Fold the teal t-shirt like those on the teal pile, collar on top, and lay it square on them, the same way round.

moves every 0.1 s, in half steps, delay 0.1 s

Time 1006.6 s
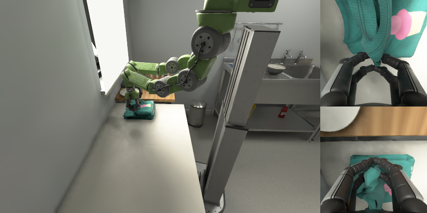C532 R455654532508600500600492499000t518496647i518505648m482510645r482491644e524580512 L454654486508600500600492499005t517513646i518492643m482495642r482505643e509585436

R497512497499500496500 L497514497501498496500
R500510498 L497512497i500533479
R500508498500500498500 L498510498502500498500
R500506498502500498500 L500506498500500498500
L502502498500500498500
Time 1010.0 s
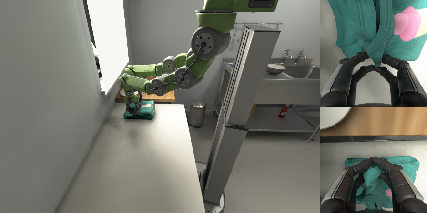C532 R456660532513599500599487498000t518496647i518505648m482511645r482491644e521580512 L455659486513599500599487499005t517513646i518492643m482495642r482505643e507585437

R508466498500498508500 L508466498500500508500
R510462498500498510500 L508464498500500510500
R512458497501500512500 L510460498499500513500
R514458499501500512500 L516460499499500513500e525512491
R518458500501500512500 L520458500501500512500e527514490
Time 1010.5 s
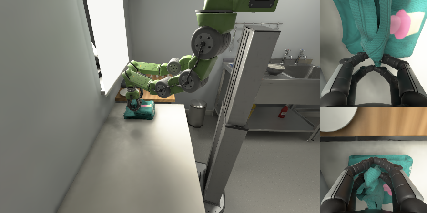C532 R457652532505600500600495499000t518496647i518505648m482511645r482491644e528582511 L456652486505600500600495498005t517513646i518492643m482495642r482505643e512586435

R525460501500500510500 L522460499501498512500e527514490
R527462500500500510500 L527460500499500513500
R527464500498500511500 L529462502498500511500
R529464500501500512500 L529464502500500510500
R529464500501500512500 L529464500500498510500
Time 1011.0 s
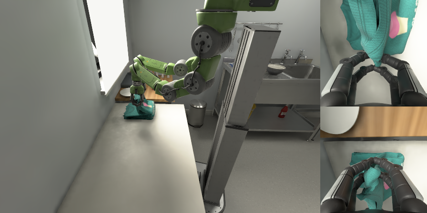C532 R462642532494600500600506499000t518496647i518505648m482510645r482491644e540584509 L462642487494600500600506498005t517513646i518492643m482495642r482505643e520590432

R531466499500500510500 L531466499501500512500
R533466501500500510500 L531466499501500512500
R535468501500500510500 L533468501500500510500i500534478
R535470501500500510500 L535470501500500510500
R534470499500498508500 L535470501500500510500
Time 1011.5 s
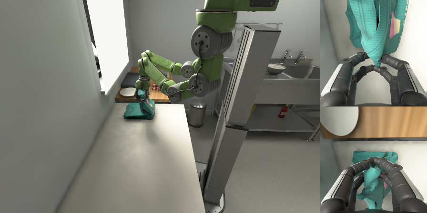C532 R470633533483599501599517498000t518496647i518505648m482510645r482491645e551586506 L469633487484599501599516499005t517513646i518492643m482495642r482505643e527591429

R534470499502498508500 L534470499500500508500
R534468499502500508500 L534468499502498508500
R534468499502500508500r500536476 L536470498502498508500
R533472499501500506500 L535472501501500506500
R533478501501500506500 L534478499501500506500
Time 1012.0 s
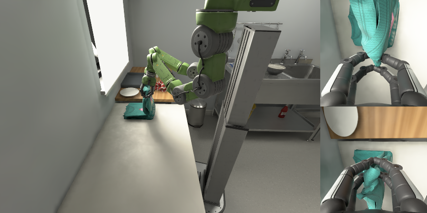C532 R479624533475597502597525499000t518496647i518505648m482510645r482491645e563587503 L478625487475597502597525499005t517513646i518492644m482495642r482505643e534591425

R531486499 L531486499
R526494498501498504500 L528494498501498504500
R522498499 L522498499
R518502500500500502500 L518502500500500502500
R512502499m500464476 L514502499
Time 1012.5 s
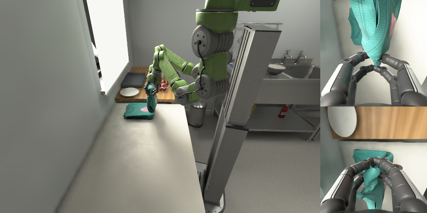C532 R485622533471596502596529500000t518496647i518505648m482510645r482490645e569587501 L485622488471596503596529500005t517513646i518491644m482495642r482505643e537591423

R508500498 L510502498
R506500499500498500500
hold
L502498500500498502500
hold
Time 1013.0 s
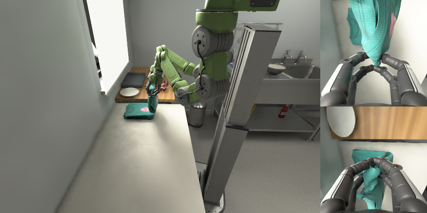C532 R487623534471596502596529500000t518496647i518505648m482510645r482490645e571588500 L487623488471596502596529500005t517513646i518491644m482495642r482505643e538591423

R502498498
hold
hold
hold
hold
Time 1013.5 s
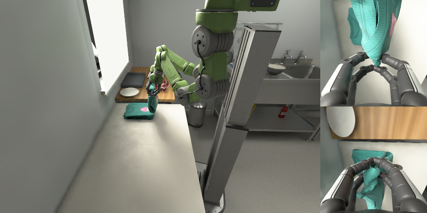C532 R487623534471596502596529500000t518496647i518505648m482510645r482490645e570588500 L487623488470596502596530500005t517513646i518491644m482495642r482505643e538591423

hold
R502500498 L502500498
R503502497 L503502497
R503504497 L503504497
R504506499 L503506497
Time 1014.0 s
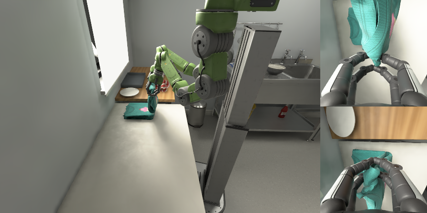C532 R487623533471596502596529500000t518496647i518505648m482510645r482490645e571588500 L487623488470596502596530500005t517513646i518491644m482495642r482505643e538592423

R504508499 L504508499
R503508497 L504510499500500498500
R502510498 L502510498
R498512498500500498500 L497512497500500498500
R491512498499500496500 L493512497502500498500
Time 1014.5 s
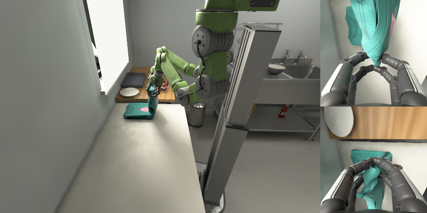C532 R487625533471596502596529500000t518496647i518505648m482510645r482490645e571589500 L487625488471596502596529500005t517513646i518491644m482495642r482505643e538592422

R485512497499500496500 L485512499501500496500
R477512499499500496500 L477514499499500494500
R473512498499500494500 L473514498499500494500
R471512498501500494500 L471512498501500494500
R471514498501500494500 L471514496501500494500
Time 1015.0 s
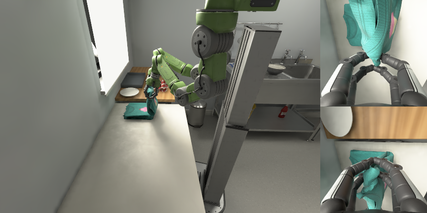C532 R483629533475597501597525500000t518496647i518505648m482510645r482491645e566589502 L483629488475597501597525500005t517513646i518491644m482495642r482505643e536592424

R472516496499500494500 L471516496499500494500
R472516496498500492500 L472518496499500494500
R475518497500500492500 L473520498500498492500
R473522498500500492500 L473520498500500492500
R471524496500500492500 L471522496500500492500
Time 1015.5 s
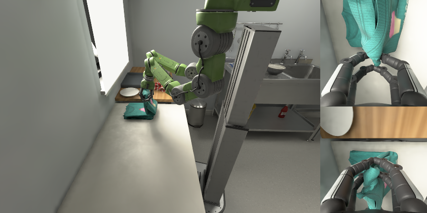C532 R475634533482598501598518499000t518496647i518505648m482510645r482491645e557588505 L475634488482598500598518500005t517513646i518492644m482495642r482505643e531591427

R471524496500500492500 L472526496500500492500
R472524496500500492500 L472526496500500490500
R475524497500500492500 L472524496500500490500
R475524497500500492500 L473524498502500489500
R475526497500500490500 L475526497502500491500
